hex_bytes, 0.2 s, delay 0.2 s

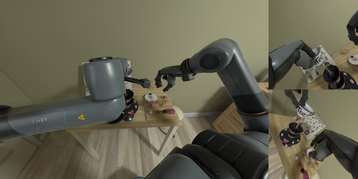R 137 265 351, -7 99 11, -57 -13 81, 19, tips 17 29 123, 25 65 125, 6 65 125, -13 40 66. L -49 205 347, -2 86 52, 3 52 -86, 0, tips 16 -39 123, 24 -55 125, 6 -53 124, -14 -42 56. Base. Head -34 39. Camera 1305, 0 62 78, 100 0 0

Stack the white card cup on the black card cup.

800800800800800800CCE8008008008008008008008008008008008007F97E285B81A83F8A1FFF800800800800800800800800800800800800800800800800800
